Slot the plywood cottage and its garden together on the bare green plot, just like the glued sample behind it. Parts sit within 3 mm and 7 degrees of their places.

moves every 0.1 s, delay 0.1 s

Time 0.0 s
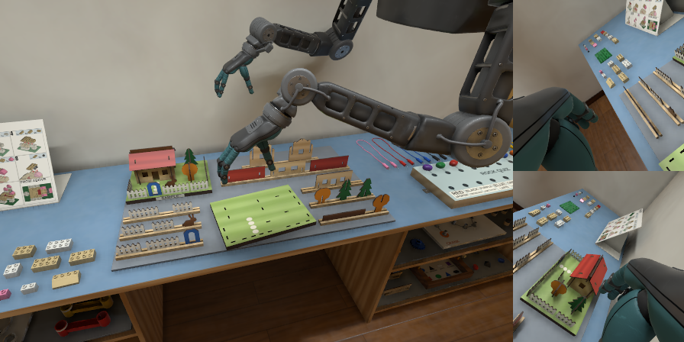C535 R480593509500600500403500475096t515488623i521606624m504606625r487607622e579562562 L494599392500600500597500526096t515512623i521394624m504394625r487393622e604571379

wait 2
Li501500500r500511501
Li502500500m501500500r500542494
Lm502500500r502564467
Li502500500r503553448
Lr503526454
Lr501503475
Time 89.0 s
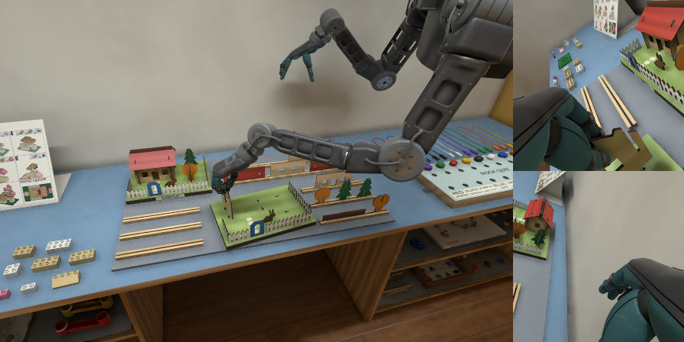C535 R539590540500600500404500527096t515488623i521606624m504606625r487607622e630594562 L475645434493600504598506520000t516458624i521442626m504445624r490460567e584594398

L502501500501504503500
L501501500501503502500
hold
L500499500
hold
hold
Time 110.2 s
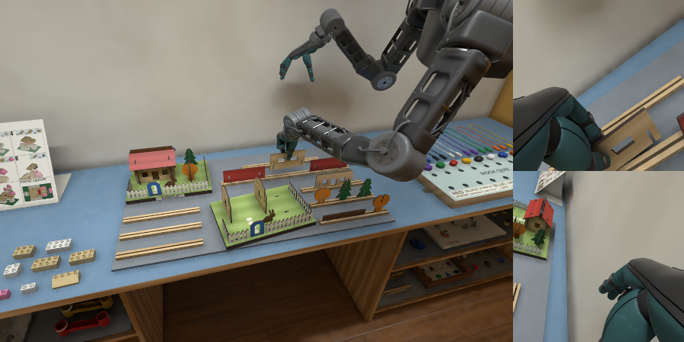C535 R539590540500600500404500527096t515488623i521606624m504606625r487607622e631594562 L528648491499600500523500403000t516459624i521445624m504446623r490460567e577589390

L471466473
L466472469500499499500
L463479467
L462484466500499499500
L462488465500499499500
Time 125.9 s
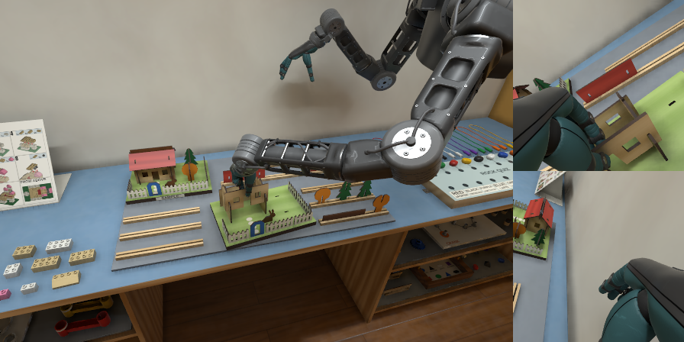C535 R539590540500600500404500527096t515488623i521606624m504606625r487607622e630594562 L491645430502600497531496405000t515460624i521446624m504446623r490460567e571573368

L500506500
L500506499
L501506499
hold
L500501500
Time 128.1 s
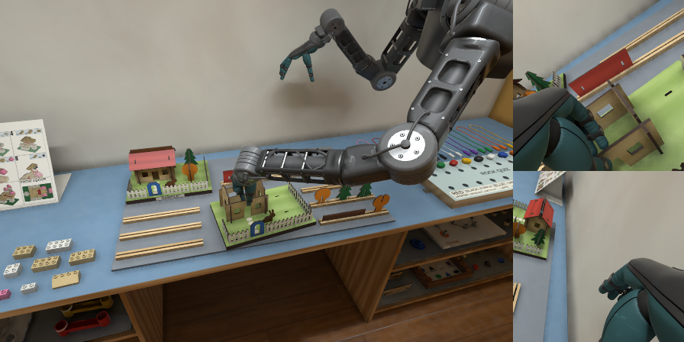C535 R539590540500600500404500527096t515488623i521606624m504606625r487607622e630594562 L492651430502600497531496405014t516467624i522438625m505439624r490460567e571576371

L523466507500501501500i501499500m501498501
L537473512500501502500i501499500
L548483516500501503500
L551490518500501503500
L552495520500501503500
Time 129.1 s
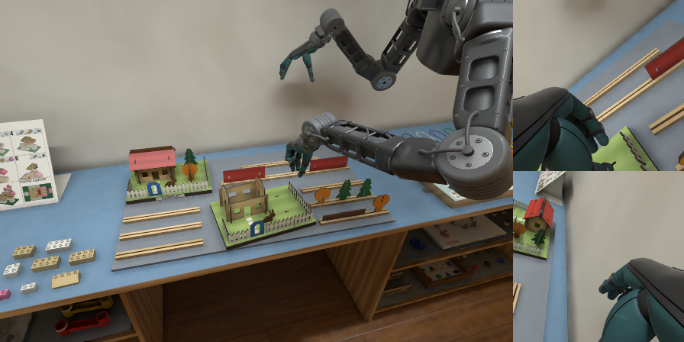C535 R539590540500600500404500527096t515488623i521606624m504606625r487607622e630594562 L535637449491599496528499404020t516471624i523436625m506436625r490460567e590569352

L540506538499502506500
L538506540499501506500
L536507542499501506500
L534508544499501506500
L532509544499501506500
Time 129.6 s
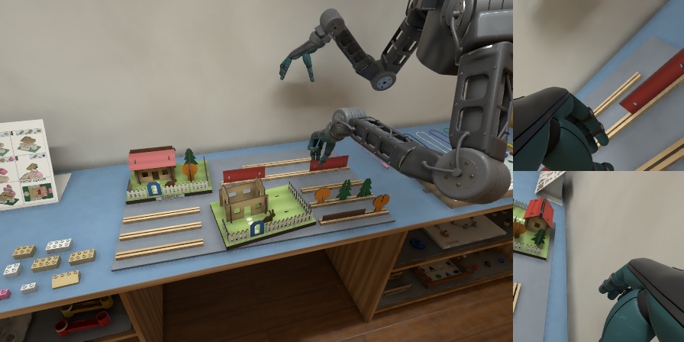C535 R539590540500600500404500527096t515488623i521606624m504606625r487607622e630594562 L555640470480598495526500403020t516471624i523436625m506436625r490460567e601584364

L531510544499501506500
L530513544498502506500
L529516544498502506500
L527522541499501506500
L522528536500501505500
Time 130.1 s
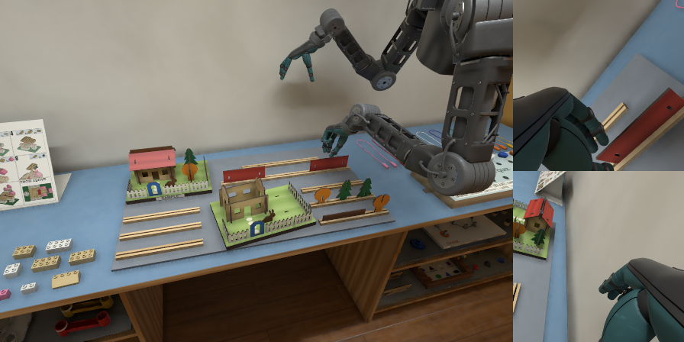C535 R539590540500600501404500527096t515488623i521606624m504606625r487607622e630594562 L571648496469595492524500403020t516471624i523436625m506436625r490460567e615597390

L511532523500501503500
L500531510500500502500
L494526501
L494519499
L496510499
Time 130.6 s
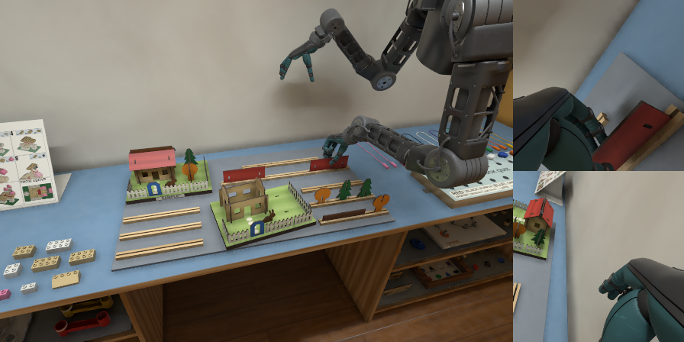C535 R539590540500600500404500527096t515488623i521606624m504606625r487607622e630594562 L573662502465593492523500403020t516471624i524436625m506436625r490460567e618599397

hold
hold
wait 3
Lt500493500i498503500m498505499
hold
Lt500493500m499505499
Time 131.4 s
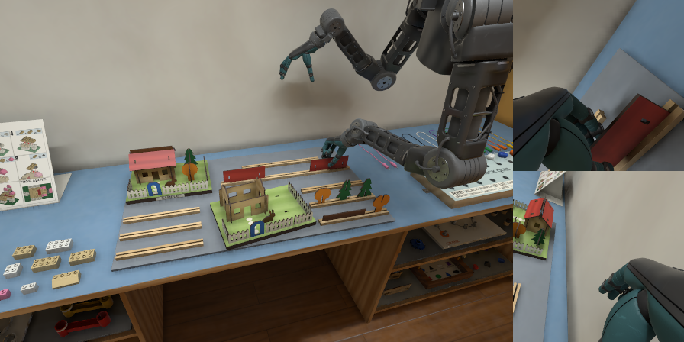C535 R539590540500600500404500527096t515488623i521606624m504606625r487607622e630594562 L572663502466594492523500403016t516468624i523437625m505438625r490460567e617599397

Lt501491499i499504500m500505499
Lt501492499i500504500m500505499
Li500504499m500505499
Lt500495499i500506499m500505499
Lt500493498i499506499m500506498
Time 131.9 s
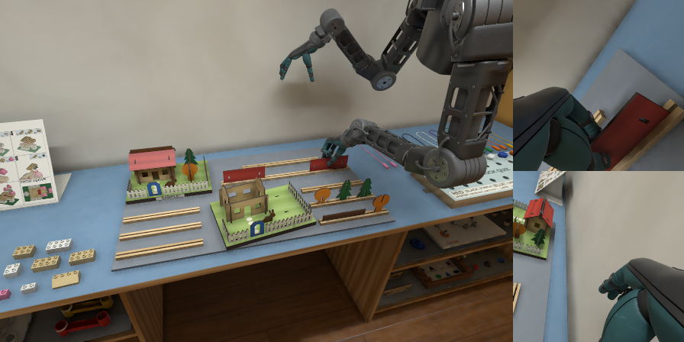C535 R539590540500600500404500527096t515488623i521606624m504606625r487607622e630594562 L572663502466594492523500403002t516460624i521443625m504444624r490460567e617599397

Lt500491497i499505499m500506497
Lt500489496i499507497m500507496
Li500507497
Lt500487495i500507497
L500499500
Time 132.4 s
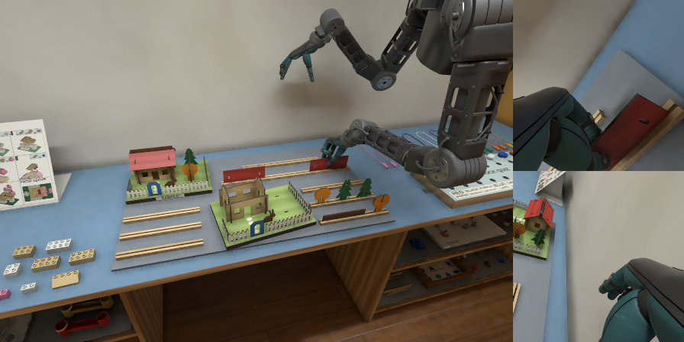C535 R539590540500600500404500527096t515488623i521606624m504606625r487607622e630594562 L572663502466594492523500403000t516460624i521446624m503445623r490460567e617599397

L500491500
L499482499
L490477495500500498500
L479475489501499497500
L465476481501498495500
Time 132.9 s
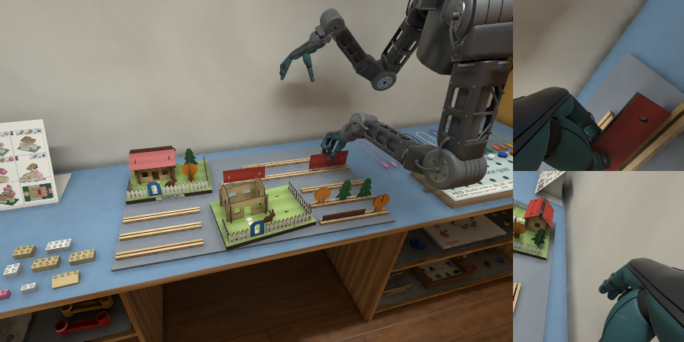C535 R539590540500600500404500527096t515488623i521606624m504606625r487607622e630594562 L570656501467594492523500403000t516460624i521445625m503446623r490460567e616599396

L457478477502497493500
L452481474502497493500
L451484473502497493500
L450486473502496492500
L450486474503496492500
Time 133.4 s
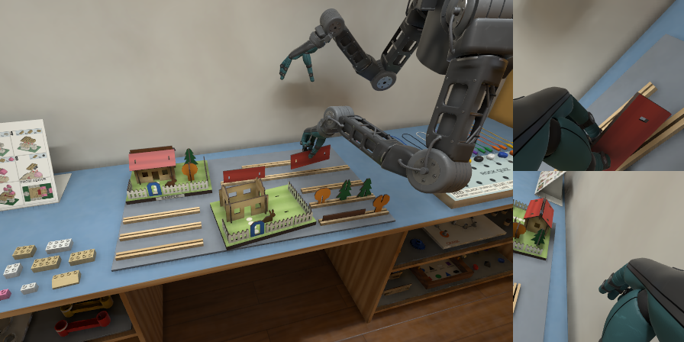C535 R539590540500600500404500527096t515488623i521606624m504606625r487607622e630594562 L547646487479598494528501404000t516460624i521445625m503446623r490460567e601595386

L450487473503497494500
L451489472504497495500
L451489472506497497500
L451490472508497499500
L452492471511497502500
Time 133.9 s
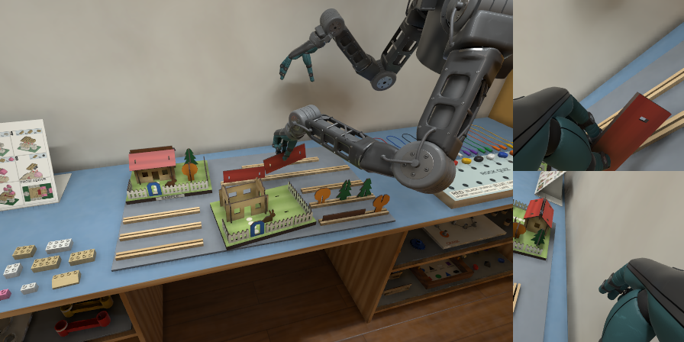C535 R539590540500600500404500527096t515488623i521606624m504606625r487607622e630594562 L518639471488599504534508406000t516460624i521445625m503446623r490460567e584585375

L454493472514498505500
L460495475515498508500
L467497478516498511500
L475500482516498512500
L480502485515498513500e515508502
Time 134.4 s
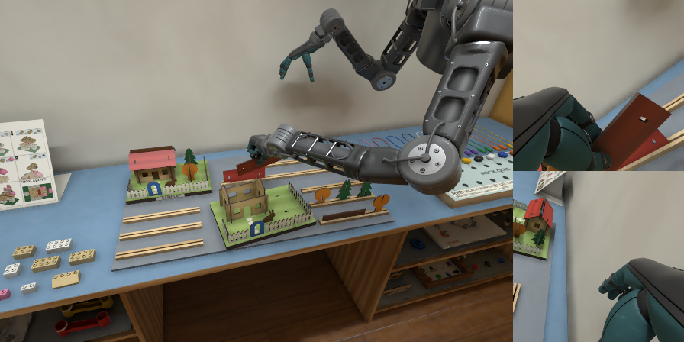C535 R539590540500600500404500527096t515488623i521606624m504606625r487607622e630594562 L499636460475593527534535413000t516460624i521445625m503446623r490460567e582580368

L481502487514498513500e524521516
L483503487514499513500e527528528
L483505486514499514500
L484506485514499514500
L486509485513499513500
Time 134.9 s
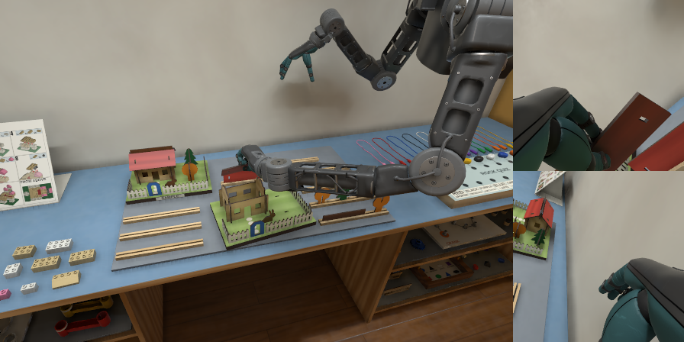C535 R539590540500600500404500527096t515488623i521606624m504606625r487607622e630594562 L488637453453574548525563426000t516460624i521445625m503446623r490460567e593590378

L488511484512499511500
L494512485508499508500
L498512488504499504500
L500508493
hold
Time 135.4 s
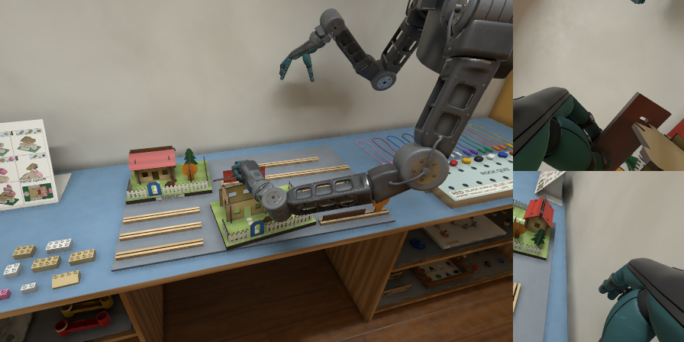C535 R539590540500600500404500527096t515488623i521606624m504606625r487607622e630594562 L484643446443558558516577438000t516460624i521445625m503446623r490460567e593595392

hold
hold
L500502498500499499500
L500504496501499498500
L501505496502499498500
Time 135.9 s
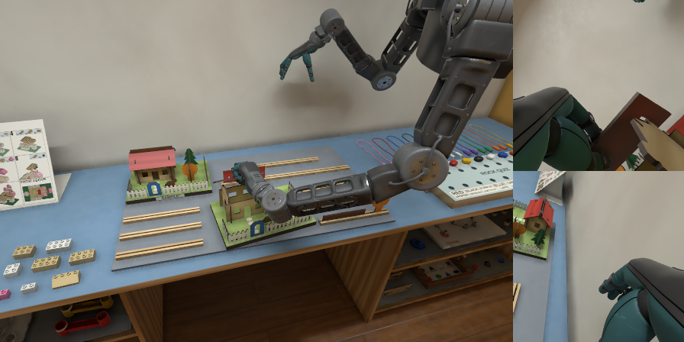C535 R539590540500600500404500527096t515488623i521606624m504606625r487607622e630594562 L484643445443559557517577438000t516460624i521445625m503446623r490460567e593595392

L501505497
L501503498500500500500
L501501499
L502501500
L503501501
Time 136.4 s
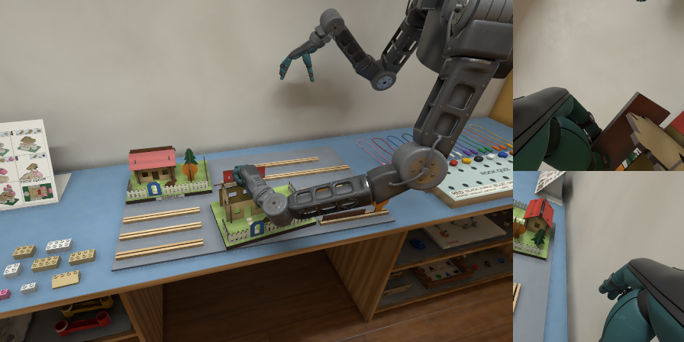C535 R539590540500600500404500527096t515488623i521606624m504606625r487607622e630594562 L485645444443559558518577439000t516459624i521445625m503446623r490460567e593595393

L504501500
hold
L501501499
L498500499
L497500499
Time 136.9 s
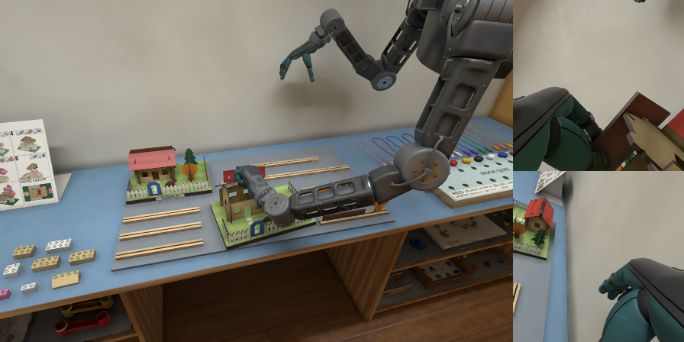C535 R539590540500600500404500527096t515488623i521606624m504606625r487607622e630594562 L486645444444559558518577439000t516460624i521445625m503446623r490460567e594596392

L498501498
L500503498
L501504498
hold
L500501499
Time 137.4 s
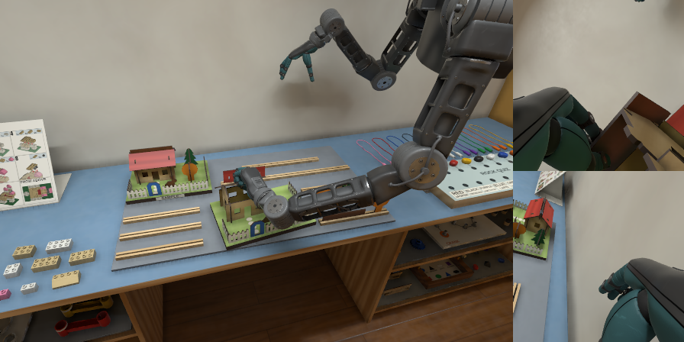C535 R539590540500600500404500527096t515488623i521606624m504606625r487607622e630594562 L485646443444559558518577439000t516459624i521445625m503446623r490460567e592595393

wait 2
Lt499498499i500503499m501502499
Lt500501500i500501500m500501500
Lt500502500i500498500m500498500
Lt500504500i500496500m499496500
Lt500509500i500492500m500491500
L501499499i501491500m501489501
L505494495i502495500m502494501
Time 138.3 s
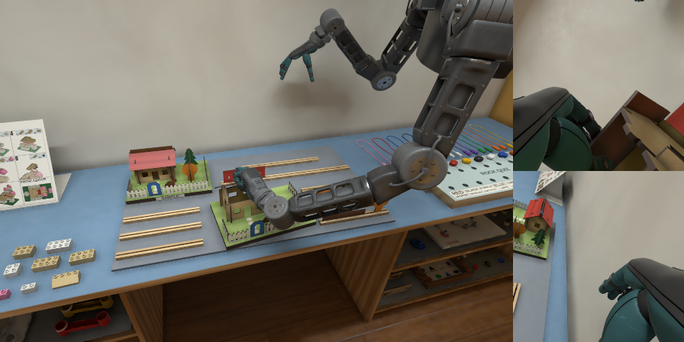C535 R539590540500600500404500527096t515488623i521606624m504606625r487607622e630594562 L486646443444559558518577439012t516466624i522439625m503439624r490460567e592595393

L510489489m502499501
L514485485m502502501e520498479
L515482486500500499500
L515480493497501497500t499501500
L515480502493502495500
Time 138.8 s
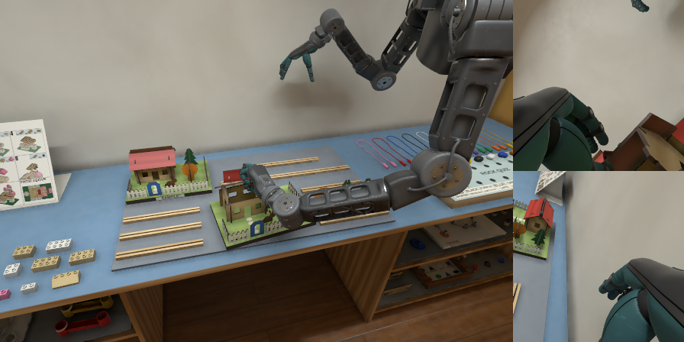C535 R539590540500600500404500527096t515488623i521606624m504606625r487607622e630594562 L492638437445561557520575437020t516470624i524435625m506436625r490460567e603594382

L515485513490503492500
L515491520487503490500
L514496526486503489500
L512500528485503488500e468471465
L511502528485503488500e456467471
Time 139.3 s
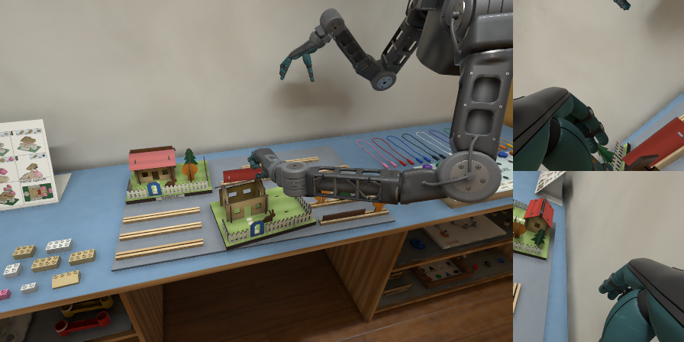C535 R539590540500600500404500527096t515488623i521606624m504606625r487607622e630594562 L500635446459580544527557422020t515471624i524435625m506436625r490460567e602587369

L511504527486503489500e454469482
L512506529486503490500e461480498
L512508530485503491500
L513509533484502493500
L515511536482502497500
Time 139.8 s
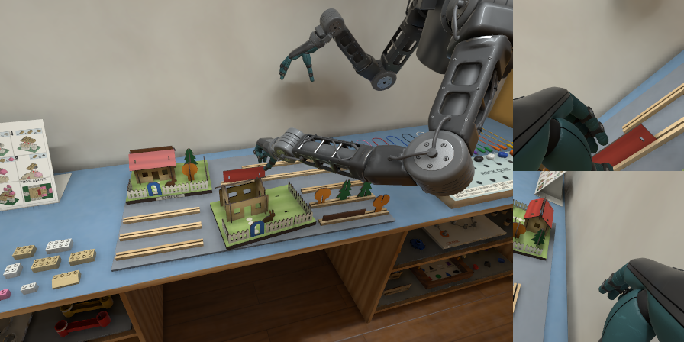C535 R539590540500600500404500527096t515488623i521606624m504606625r487607622e631593562 L506638461476595522530528409020t515471624i524435625m506436625r490460567e582575363

L515511536482501503500
L514512533483501509500
L512512527486501513500
L511511522489501516500
L509509517492501518500
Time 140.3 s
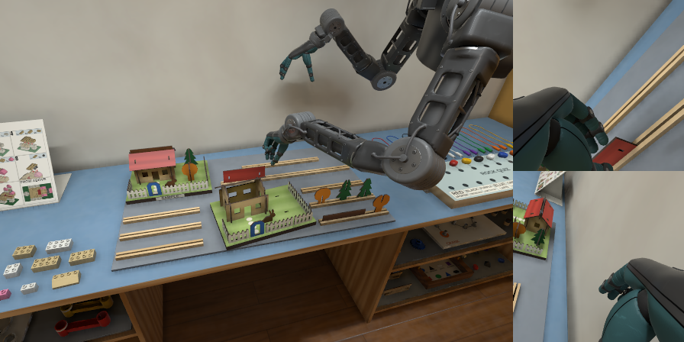C535 R539590540500600501404500527096t515488623i521606624m504606625r487607622e631593562 L513644477465594494527504404020t515471624i524435625m506436625r490460567e582587380

L509509514493501519500
L508509512494501519500
L506510511495501519500
L504511509495501519500
L504511509495501520500
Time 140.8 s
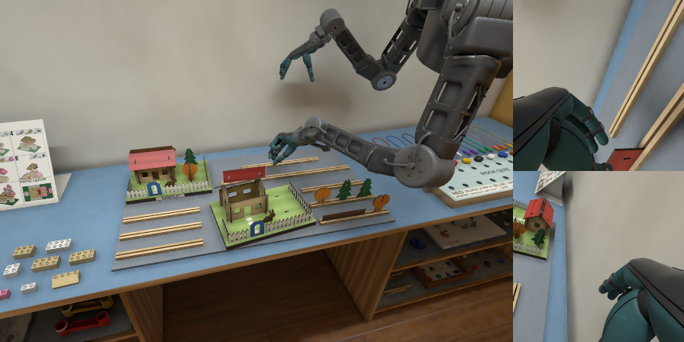C535 R539590540500600500404500527096t515488623i521606624m504606625r487607622e631593562 L516649484436576485525501403020t515471624i524435625m506436625r490460567e594595390

L503513510495501520500
L502515509495501519500e525509525
L498518508495501518500e512505521
L494521505495501516500e498503518
L489520503497501511500e485500512
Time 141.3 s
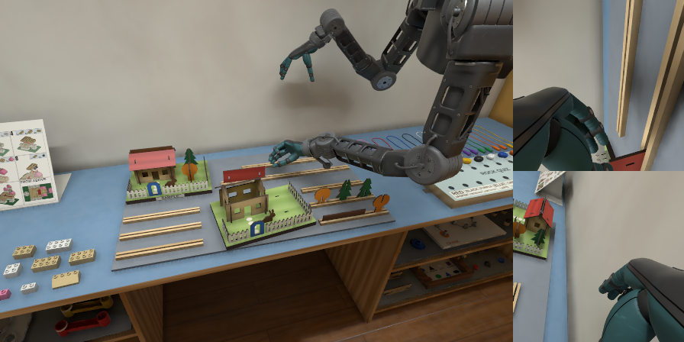C535 R539590540500600500404500527096t515488623i521606624m504606625r487607622e630594562 L515656488415549480523501403020t515471624i524435625m506436625r490460567e607600402

L485518500498501506500e480499508
L482513496
L483510496
L488506498
hold
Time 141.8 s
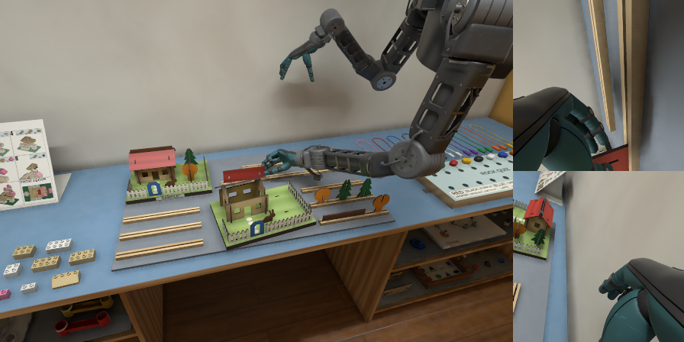C535 R539590540500600500404500527096t515488623i521606624m504606625r487607622e630594562 L507664487411541479522500403020t515471624i524435625m506436625r490460567e599599406

L499500500
hold
Lt500498500i498502500m499502500
Lt501490499i498507498m498507497
Lt502488498
Lt502487497i499507498m499507497
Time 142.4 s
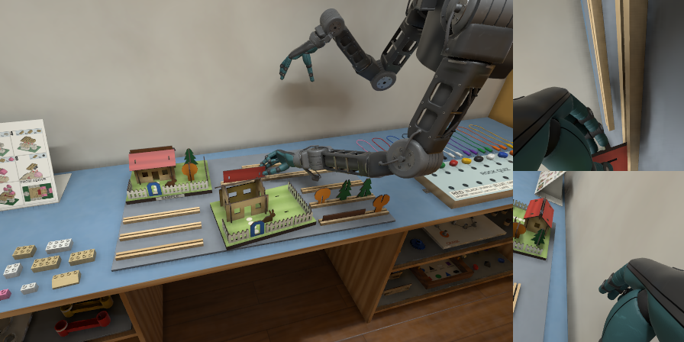C535 R539590540500600500404500527096t515488623i521606624m504606625r487607622e630594562 L507664487411541480522500403016t515468624i522438625m505438625r490460567e598599407

Lt502487496i499507497m500507496
Lt502488496i500507497m500507496
Lt501487495i500507497
Lt501487495i500507497m500507496
hold
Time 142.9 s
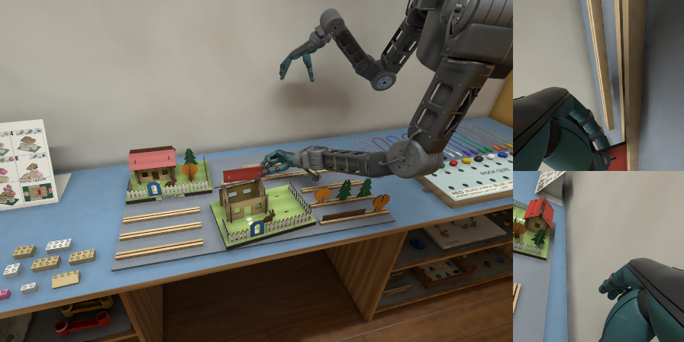C535 R539590540500600500404500527096t515488623i521606624m504606625r487607622e630594562 L507664487411541479522500403000t517459623i522445622m504444622r490460567e598599407

hold
hold
hold
L501499501
hold
hold
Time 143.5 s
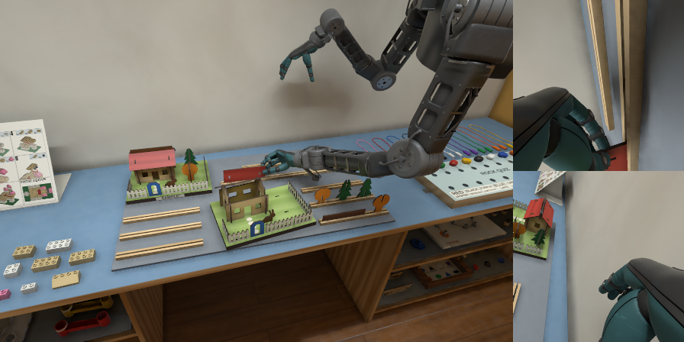C535 R539590540500600500404500527096t515488623i521606624m504606625r487607622e630594562 L507664487411541479522500403000t516459623i522445622m503444621r490460567e598599407

hold
L507497502500500502500
L515492504500500504500
L519486505499500505500
L516481504499499505500
L508480502
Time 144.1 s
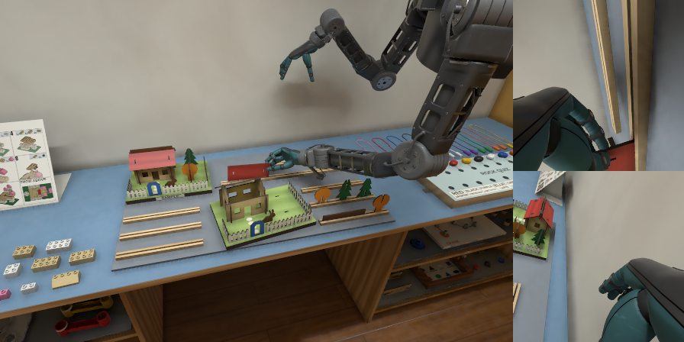C535 R539590540500600500404500527096t515488623i521606624m504606625r487607622e630594562 L513659489409536479522500403000t517459623i522445622m503445621r490460567e603600405

L503483500500500501500
L500489499
hold
hold
hold
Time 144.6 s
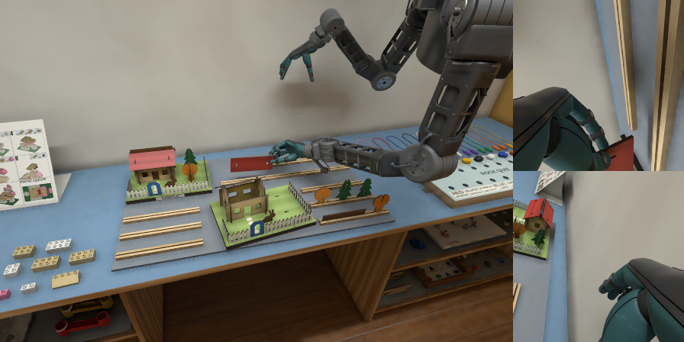C535 R539590540500600500404500527096t515488623i521606624m504606625r487607622e630594562 L514653489409535479523500403000t517459623i522445622m503446621r490460567e605600403

hold
hold
L499500500
hold
hold
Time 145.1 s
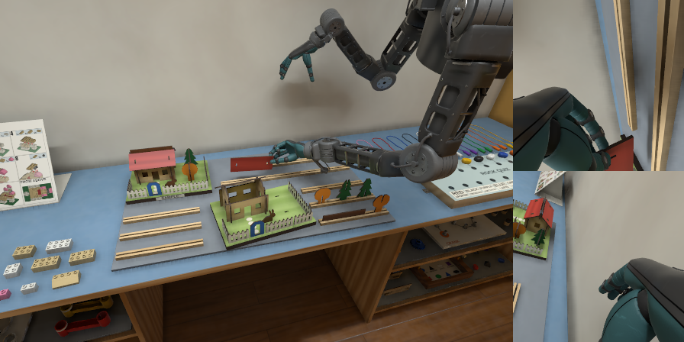C535 R539590540500600500404500527096t515488623i521606624m504606625r487607622e630594562 L514653489409535479523500403000t517459623i522445622m503446621r490460567e605600403

hold
L500492498499500500500
L500483495497500499500
L499474485493498498500
L498468476489497497500
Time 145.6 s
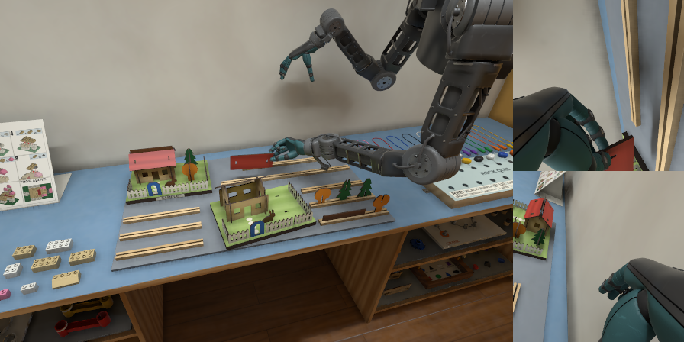C535 R539590540500600500404500527096t515488623i521606624m504606625r487607622e630594562 L514648487409535477523497403000t517459623i522445622m503446621r490460567e606600402

L499470470485497496500
L498475468483496495500e491493477
L499480467482496495500
L498482467482497495500
L498485466482496495500
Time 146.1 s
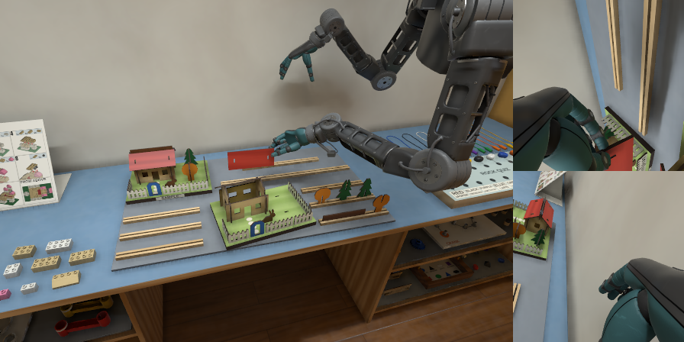C535 R539590540500600500404500527096t515488623i521606624m504606625r487607622e631594562 L514634468415534460527464411000t517459623i522445622m503446621r490460567e603596388

L498486466483496495500
L498487466483496495500
L498489466482496495500
L497492467482496495500
L497495468483496495500
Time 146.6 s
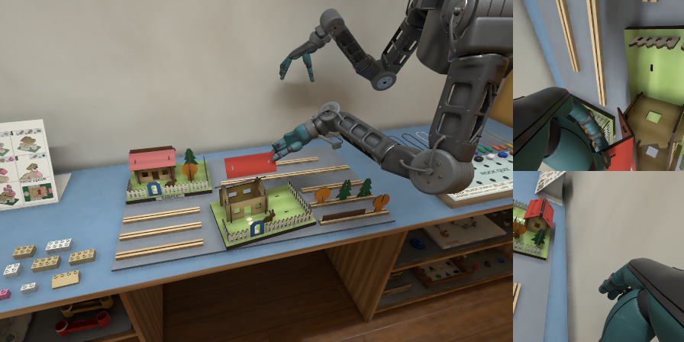C535 R539590540500600500404500527096t515488623i521606624m504606625r487607622e631594562 L513628451420527446528438427000t517459623i522445622m503446620r490460567e601594383

L497499469483495495500
L497505471483496495500
L496515476485496496500
L496523483488497497500
L496527494493498498500
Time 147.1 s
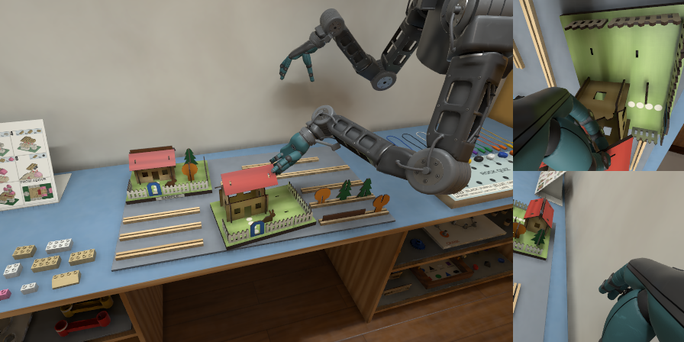C535 R539590540500600500404500527096t515488623i521606624m504606625r487607622e631594562 L512631436427517434526417450000t517459623i522445622m503446620r490460567e597592381

L496526502497499499500
L497521507
L497516509
L498508506
L499502503
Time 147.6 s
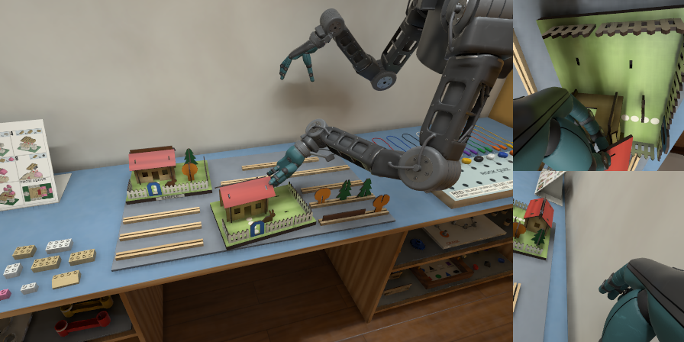C535 R539590540500600500404500527096t515488623i521606624m504606625r487607622e631594562 L510642438428515432525415455000t517459623i522445622m504446620r490460567e596594387

L500500500
hold
hold
L499501501498499500500
L498503503497498501500
L497505505497497501500
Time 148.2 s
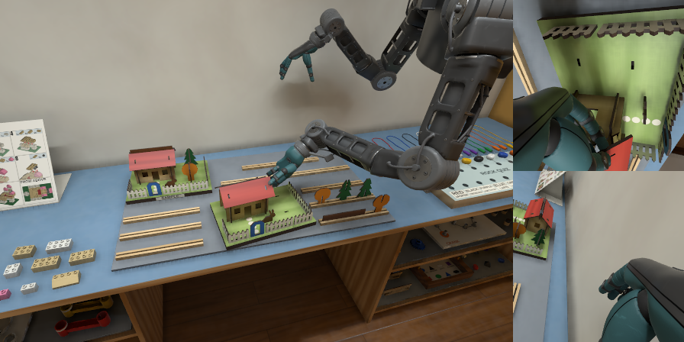C535 R539590540500600500404500527096t515488623i521606624m504606625r487607622e631594562 L510642438428514432525414455000t517459623i522445622m504446620r490460567e595595388

L498505504497497501500
L499502502499500499500
L500500501501503497500
L501500499501503497500
hold
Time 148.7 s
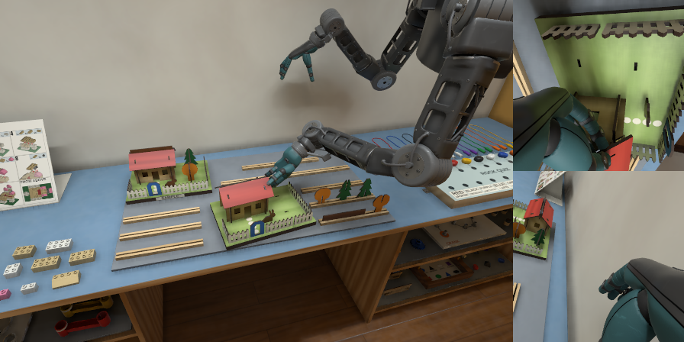C535 R539590540500600500404500527096t515488623i521606624m504606625r487607622e631594562 L509643439429513431525413458000t517459623i522445622m504446620r490460567e594595392

L502500501500500499500
L502500501
L501501501
L499502501500500501500
hold
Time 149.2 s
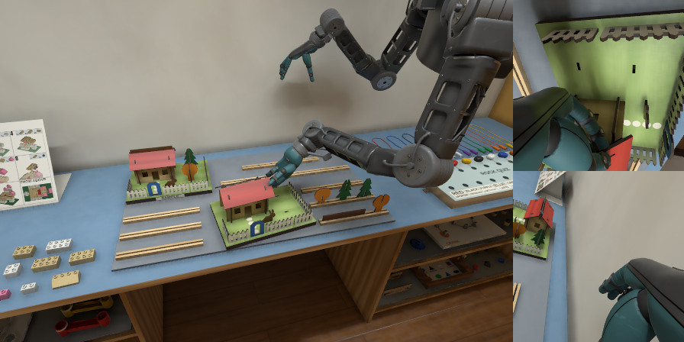C535 R539590540500600500404500527096t515488623i521606624m504606625r487607622e631594562 L510644439429514431523412458000t517459623i522445622m504446620r490460567e595595391

L498501501500499501500
L499501501
L500501501
L500502501499499501500
L500503502499498502500
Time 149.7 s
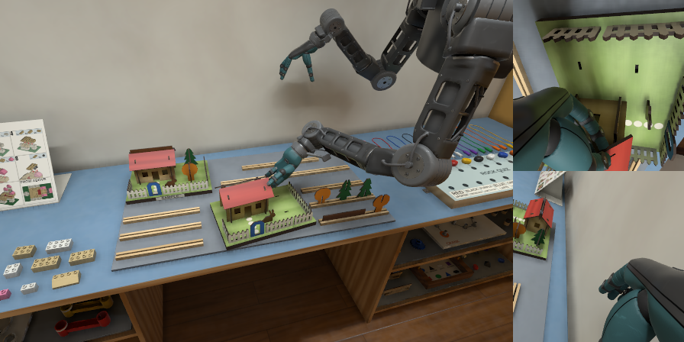C535 R539590540500600500404500527096t515488623i521606624m504606625r487607622e631594562 L509644440429513431525413458000t517459623i522445622m504446620r490460567e594596392

hold
hold
hold
hold
L499501500
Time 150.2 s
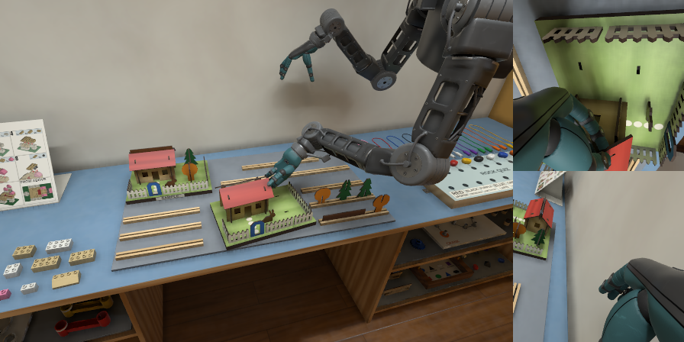C535 R539590540500600500404500527096t515488623i521606624m504606625r487607622e631594562 L509645440430511429527413459000t517459623i522445622m504446620r490460567e594596394

L498501500499500500500
L498501501499499501500
L499501501
hold
hold
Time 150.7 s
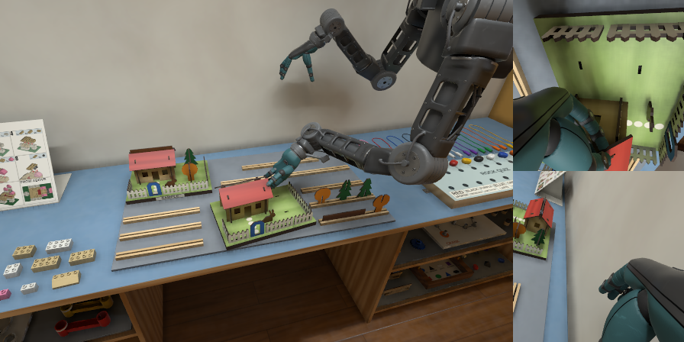C535 R539590540500600500404500527096t515488623i521606624m504606625r487607622e631594562 L509646441431510429528413460000t517459623i522445622m504446620r490460567e594596395

Lt500490496i499505498m500504498
Lt500497499i500502499m500501499
Lt500501500i500499500m500499500
Lt500503500i500497500m500497500
hold
L501500501
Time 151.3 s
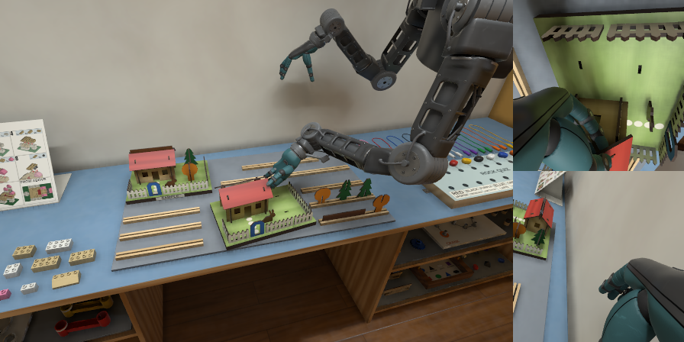C535 R539590540500600500404500527096t515488623i521606624m504606625r487607622e631594562 L508646441431510429528413460003t517462623i522443622m503444620r490460567e594596395

L506500506m500501500
L513499512
L519498515502499498500
L523498513505498497500t499505501i501498502m501497503
L526498507510497495500t499507501i501497503m502494504
